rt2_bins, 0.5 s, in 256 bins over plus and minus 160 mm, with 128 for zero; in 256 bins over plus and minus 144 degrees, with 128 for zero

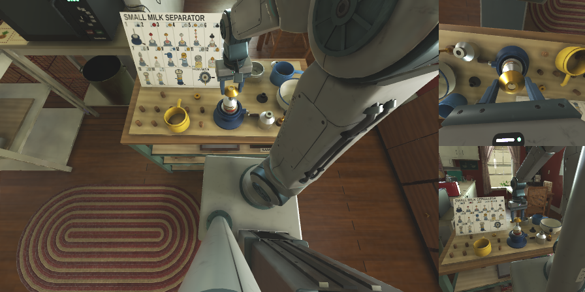R 395 130 202, 0 0 -100, -21 98 0, 56. Base. Head 3 69. Camera -21 153 678, 36 2 -93, 5 -100 0

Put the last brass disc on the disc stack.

0 128 128 90 128 128 128 137 128 128 128 128 128
